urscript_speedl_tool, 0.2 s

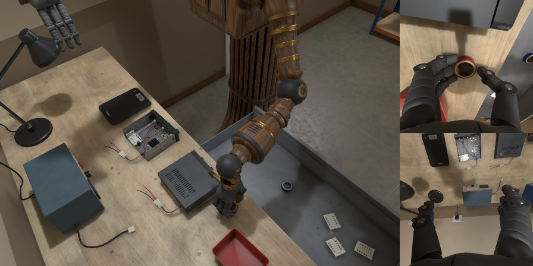R -427 419 754, 0 100 0, 60 0 -80, 126, tips 0 -75 145, 23 74 147, 0 74 147, -23 74 147. L 37 967 478, 4 100 -3, 76 -1 65, 47, tips 0 31 145, 23 -24 145, 0 -34 147, -23 -24 146. Camera 1147, -6 76 65, 100 8 0

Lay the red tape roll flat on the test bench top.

speedl(in_tool([0.000, 0.000, 0.000, 0.00, 0.00, 0.00]), a=5) # right
rq_move(0) # right
set_thumb([0.000, 0.000, 0.000]) # right
set_index([0.000, 0.000, 0.000]) # right
set_middle([0.000, 0.000, 0.000]) # right
set_ring([0.000, 0.000, 0.000]) # right
speedl(in_tool([0.003, 0.057, -0.082, -0.13, -0.11, 0.05]), a=5) # left
rq_move(109) # left
set_thumb([0.000, 0.067, 0.000]) # left
set_index([0.000, -0.087, 0.005]) # left
set_middle([0.000, -0.061, -0.003]) # left
set_ring([0.000, -0.091, 0.005]) # left
